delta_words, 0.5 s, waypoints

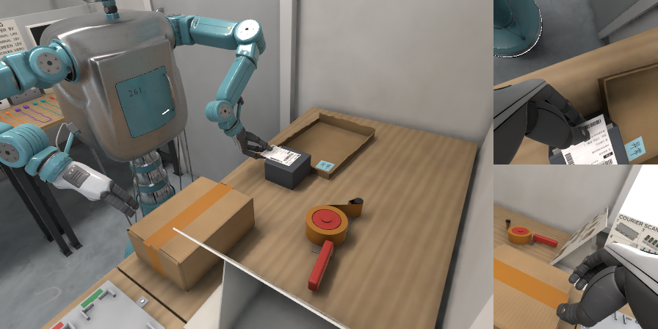R -292 435 500, 33 90 27, 78 -10 -62, 35, tips 15 22 124, 21 72 125, 4 71 126. L 35 566 893, 92 38 -10, 34 -90 -27, 0, tips 16 -38 125, 21 -52 126, 4 -51 125. Base. Camera 645, -4 57 82, 100 6 0

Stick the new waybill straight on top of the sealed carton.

R right 0 close 1t500500500 L right 0t501488495i499510496m500504498 B500500500
